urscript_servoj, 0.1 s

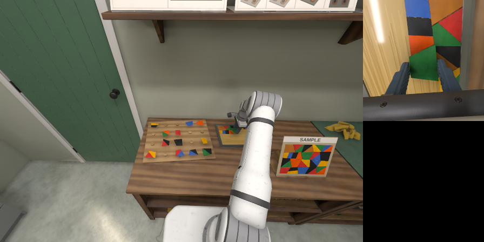R joints 20 62 71 2 44 -113, 703 -226 815, 6 1 -100, 100 2 6, 44. Torso joints 533. Base. Camera 6 152 1568, 72 2 -70, 3 -100 0
servoj([0.3471, 1.0748, 1.2371, 0.0408, 0.7733, -1.9693])
rq_move(154)
set_torso([0.533])
set_base([0.000, 0.000, 0.0000])

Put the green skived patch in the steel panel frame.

servoj([0.3569, 1.1042, 1.2187, 0.0399, 0.7638, -1.9984])
rq_move(163)
set_base([0.000, 0.000, 0.0001])
